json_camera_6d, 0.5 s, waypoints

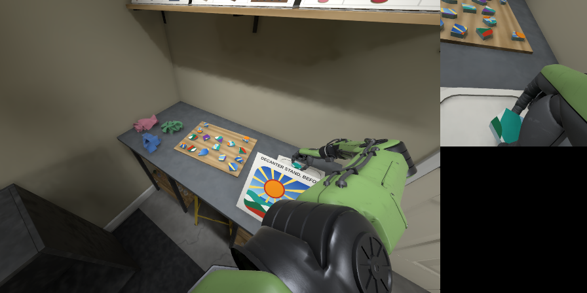R 418 101 790, -19 77 61, -51 -61 61, 25, tips 15 20 124, 15 74 125, 6 45 63, -10 43 55. Base. Head -40 45. Camera 711, -1 -70 -72
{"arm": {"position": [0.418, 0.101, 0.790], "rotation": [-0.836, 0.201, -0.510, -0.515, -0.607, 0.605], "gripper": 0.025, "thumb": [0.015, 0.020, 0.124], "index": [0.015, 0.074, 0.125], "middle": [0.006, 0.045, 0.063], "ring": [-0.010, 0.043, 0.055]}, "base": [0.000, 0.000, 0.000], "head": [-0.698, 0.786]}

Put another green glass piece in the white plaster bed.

{"arm": {"position": [0.412, 0.148, 0.772], "rotation": [-0.771, 0.225, -0.596, -0.600, -0.571, 0.561], "gripper": 0.010, "thumb": [0.016, 0.031, 0.122], "index": [0.016, 0.063, 0.123], "middle": [0.006, 0.045, 0.063], "ring": [-0.010, 0.042, 0.056]}, "base": [0.000, 0.000, -0.001], "head": [-0.695, 0.786]}
